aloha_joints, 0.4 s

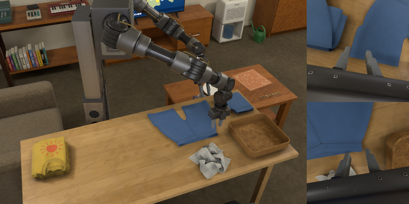R joints 70 15 -118 46 -54 8 18, 589 -262 850, -3 -1 -100, 94 35 -3, 35. L joints 47 13 -71 57 -44 -11 40, 569 17 849, 17 -55 -82, -94 -34 4, 36. Torso joints 924. Base. Camera 220 -1479 2037, 1 77 -64, 100 -1 0
[0.821, 0.220, -1.242, 0.992, -0.766, -0.192, 0.694, 0.33, 1.229, 0.255, -2.065, 0.804, -0.949, 0.141, 0.319, 0.32, 0.924, 0.000, 0.000, 0.000]

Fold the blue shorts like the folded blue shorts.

[0.808, 0.165, -1.264, 0.844, -0.714, -0.123, 0.619, 0.33, 1.155, 0.163, -2.116, 0.584, -0.908, 0.232, 0.259, 0.32, 0.924, 0.000, 0.000, 0.000]
